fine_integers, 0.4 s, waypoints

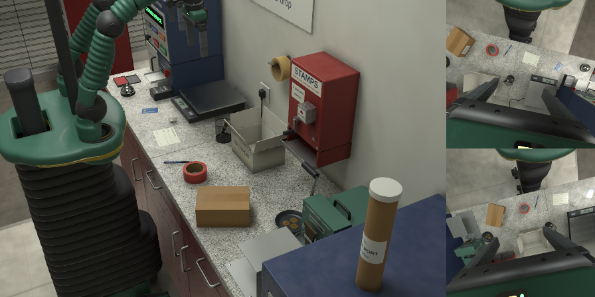R 465 -237 605, 2 1 -100, 0 100 1, 110. L 510 97 585, 0 0 -100, 0 100 0, 110. Base. Camera -124 -1774 1275, 33 76 -56, 90 -42 -4
46530,-23714,60479,3,31211,100,11000,50989,9734,58510,-2,-31406,-14,11000,0,0,0

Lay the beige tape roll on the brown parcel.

52090,-22488,54048,-126,28987,421,9800,51106,9723,58452,-1,-31386,0,11000,0,-17,1
